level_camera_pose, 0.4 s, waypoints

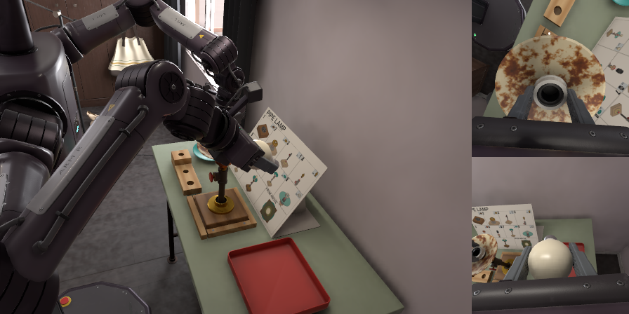R 78 370 543, 62 65 44, 50 10 -86, 56. L 7 545 869, 0 100 0, 70 0 72, 51. Base. Camera 846, 4 57 82, 100 -7 0
R519593386562565544550510414056 L502636467500600500570500572051 B500500500

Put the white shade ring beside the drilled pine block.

R519593386562565544550510414051 L502635467500600500512500599045 B500501500
